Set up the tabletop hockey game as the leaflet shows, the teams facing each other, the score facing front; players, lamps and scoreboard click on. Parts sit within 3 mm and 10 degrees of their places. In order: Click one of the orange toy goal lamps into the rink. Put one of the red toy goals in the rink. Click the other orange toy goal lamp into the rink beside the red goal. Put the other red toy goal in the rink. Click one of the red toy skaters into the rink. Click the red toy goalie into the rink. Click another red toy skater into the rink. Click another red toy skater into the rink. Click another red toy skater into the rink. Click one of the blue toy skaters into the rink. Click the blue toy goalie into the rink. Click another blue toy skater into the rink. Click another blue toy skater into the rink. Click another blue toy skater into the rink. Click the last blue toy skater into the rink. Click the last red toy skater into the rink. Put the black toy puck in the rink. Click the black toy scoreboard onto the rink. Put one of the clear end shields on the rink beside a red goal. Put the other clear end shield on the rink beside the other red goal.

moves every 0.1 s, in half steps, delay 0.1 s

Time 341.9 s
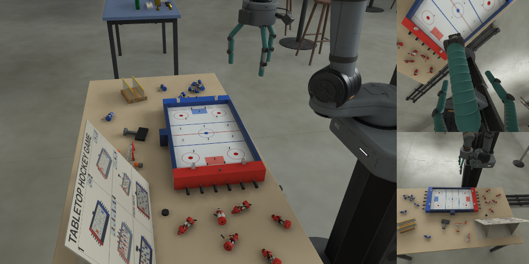C533 R545600492500600500481500598128e586521450

hold
R500504500
R500518500e500518500
R500534500e500536500
R499546498e500544500
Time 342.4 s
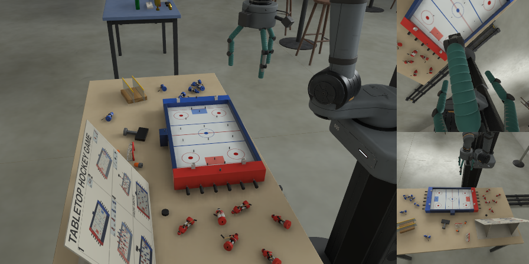C533 R545603493500600500481500598128e586522450

R499552498e500542500
R500550500e500542500
R501544502e500542500
R500540500e500542500
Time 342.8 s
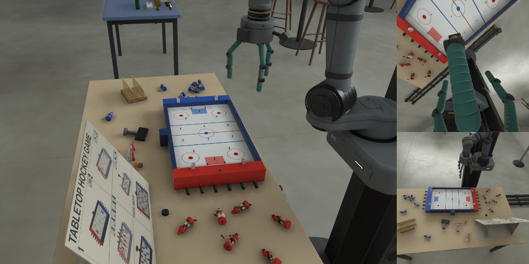C533 R545613492500600500481500598128e586532450

R500538500e500542500
R500534500e502542499
R500522500e502536499
R500508500
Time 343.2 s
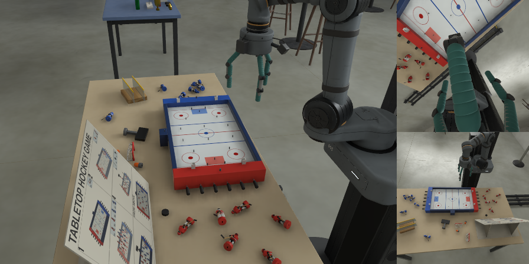C533 R545621492500600500481500598128e586541450

hold
hold
hold
hold
R466506491501500502460
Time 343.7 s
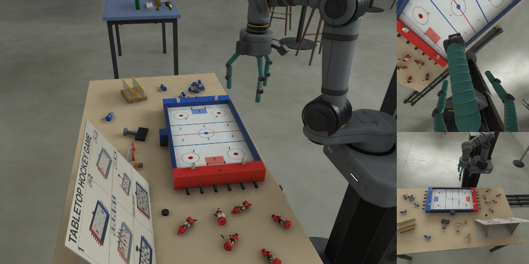C533 R545622492500600500481500598128e586543450

R430510480501500504460
R411516475502498506460
R406522475503498508460
R406528475502498509460
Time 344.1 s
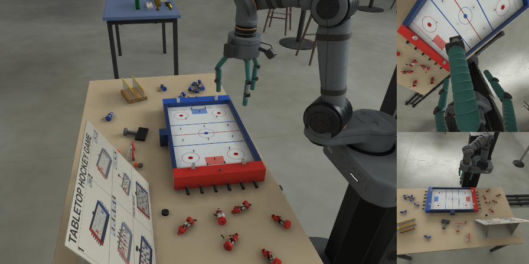C533 R532624490498600501481499598117e580544452

R406532475502498509460
R408534477502498509460
R408536474503500510460
R409536476503500510460
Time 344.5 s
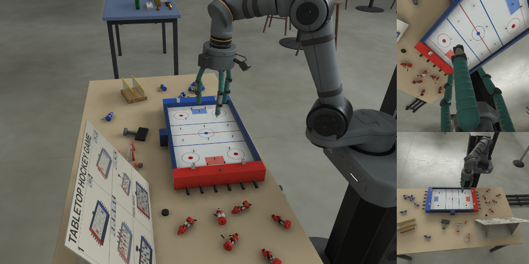C533 R512631485494600502480496598081e568548454

R409538476503498510460
R408540477500498510466
R409542476500498510500
R412544479503498510500
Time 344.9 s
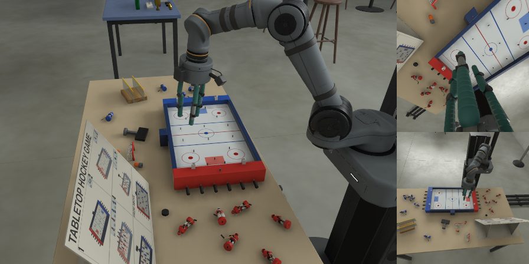C533 R492639480489599504479494598045e554555455

R412546479503498510500
R413548478503498510500
R414552479503498510500
R418556481503500510500
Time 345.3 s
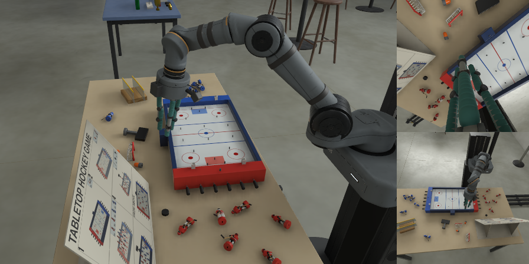C533 R473649476484599505479491597029e541565455

R422560483500500510500
R431564485500498510500
R442564489502498509500
R458552491502498509500
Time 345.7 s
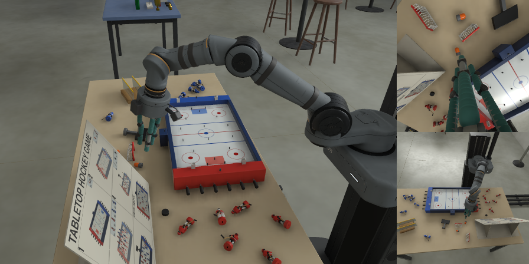C533 R457662473479598506479489597029e530580455

R474536495
R487516500
hold
hold
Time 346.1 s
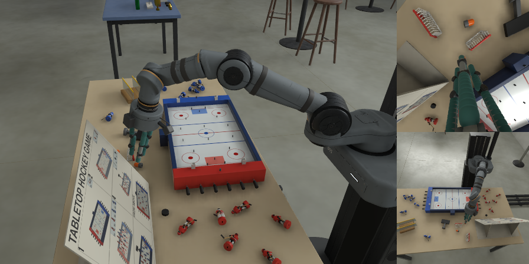C533 R451671471476597507478487597029e526587455

hold
R497512502
R495526506501498502500
R493534508
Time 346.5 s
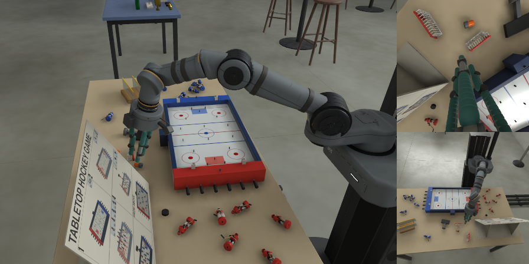C533 R451672472475597507478487597029e525587455

R495536504500498500500
R496532501
R496524501
R496516501
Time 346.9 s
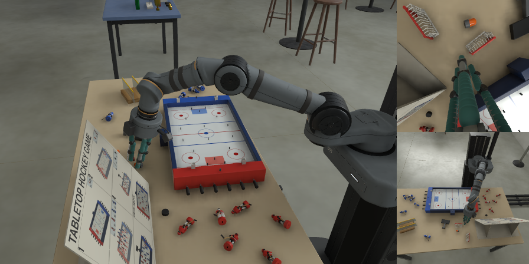C533 R450679473475597507477487596029e524592456

R497510500501500502487
R499506498
R499504498
hold
